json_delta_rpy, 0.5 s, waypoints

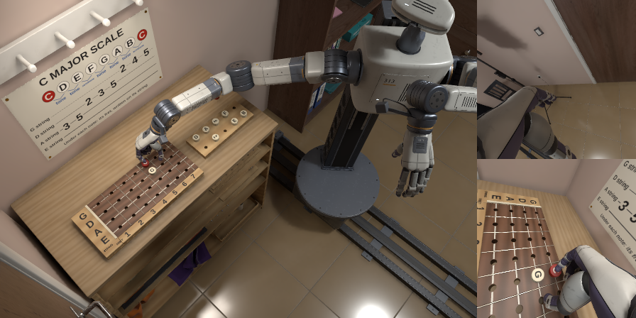R 322 -859 71, 20 13 -97, 17 -98 -10, 28, tips 15 16 124, 15 76 125, 6 43 74, -10 40 66, -21 39 60. L 533 -102 432, 0 0 -100, -100 0 0, 96, tips 15 12 123, 21 -106 124, 4 -106 125, -13 -107 122, -28 -104 102. Base. Camera 1081 -513 1400, -51 -2 -86, -5 100 1

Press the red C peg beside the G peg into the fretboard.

{"right": {"position": {"x": 0.5, "y": -0.4, "z": -21.0}, "rotation": {"roll": 0.4, "pitch": 0.1, "yaw": 0.0}, "grip": 0.31, "thumb": {"thumb_x": 0.1, "thumb_y": -0.4, "thumb_z": 0.0}, "index": {"index_x": 0.0, "index_y": 1.0, "index_z": 1.0}, "middle": {"middle_x": -0.1, "middle_y": 0.1, "middle_z": 0.2}, "ring": {"ring_x": -0.1, "ring_y": -0.3, "ring_z": -0.4}, "little": {"little_x": 0.2, "little_y": 0.0, "little_z": 0.1}}, "left": {"position": {"x": 1.1, "y": -1.6, "z": -0.7}, "rotation": {"roll": 0.1, "pitch": 0.0, "yaw": 0.0}}, "base": {"forward": 0.1, "left": 0.0, "turn_left": 0.0}}
